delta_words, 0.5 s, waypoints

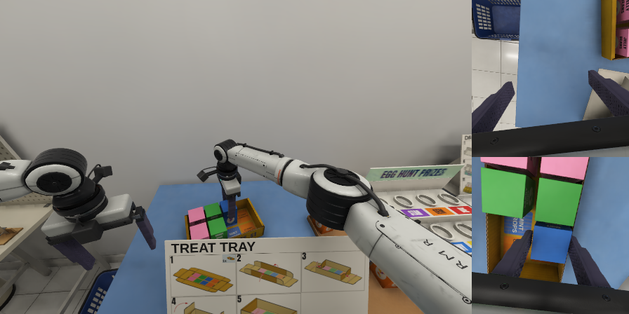R -28 502 411, 0 100 0, -35 0 94, 61. L -286 416 203, 0 100 0, 94 0 34, 128. Base. Camera 1378, 0 54 84, 100 0 0

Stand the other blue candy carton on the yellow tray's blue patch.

R right 32 up 66 near 10 cw 7 open 12 L right 0 tipaway 0 B500500500
